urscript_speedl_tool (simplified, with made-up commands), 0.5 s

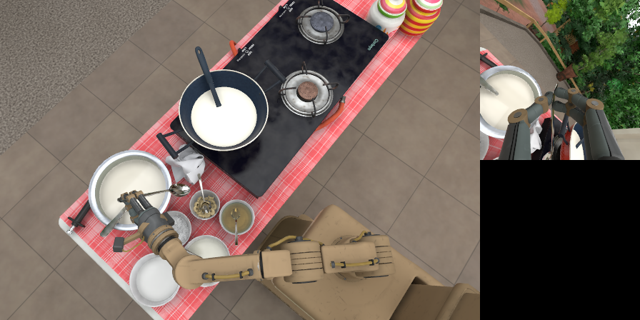R -232 757 157, -67 28 69, 18 -84 51, 0, tips 0 -14 122, 10 0 117, -10 -4 114. Camera 1817, 2 95 31, 100 -2 0

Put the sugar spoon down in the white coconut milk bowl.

speedl(in_tool([0.026, -0.226, -0.026, 0.27, 0.35, -0.27]), a=5)
rq_move(255)
set_thumb([0.000, 0.000, 0.000])
set_index([0.000, 0.000, 0.000])
set_middle([0.000, 0.000, 0.000])
